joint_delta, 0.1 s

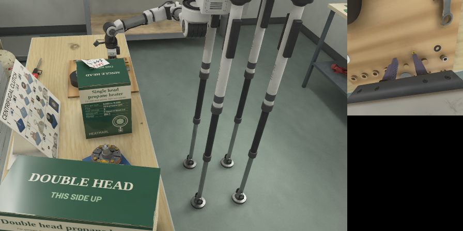R joints 87 80 -103 104 -103 80 16, 638 -267 41, 0 0 -100, 5 -100 0, 40. Torso joints 677. Base. Camera 556 1378 1035, -14 -76 -64, -99 13 6

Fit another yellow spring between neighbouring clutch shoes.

R504514514502517510493500 B500500500
